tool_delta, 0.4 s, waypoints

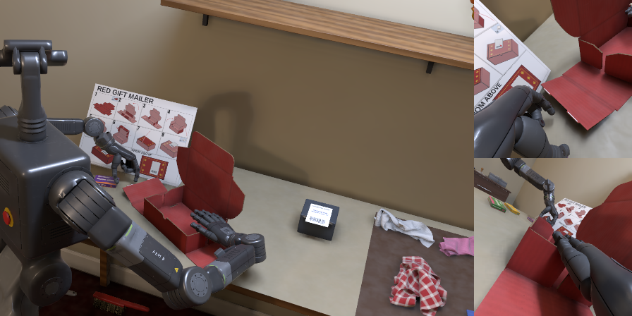R 26 1108 1427, -42 84 36, -48 -54 70, 29, tips 55 104 74, 27 144 97, 4 153 102, -17 145 97, -40 124 84. L -272 1081 1725, 13 94 -32, -93 1 -36, 34, tips 15 -13 125, 15 -80 126, 6 -44 73, -10 -40 64, -21 -39 59. Base. Camera 1114, 6 48 87, 99 -12 0

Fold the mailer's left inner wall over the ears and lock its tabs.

R504491512501501501504t506496502i500500500m500500500l500498503 L529484522502529495508t500506499i500493499m500500502r500500502l500500501 B500500500
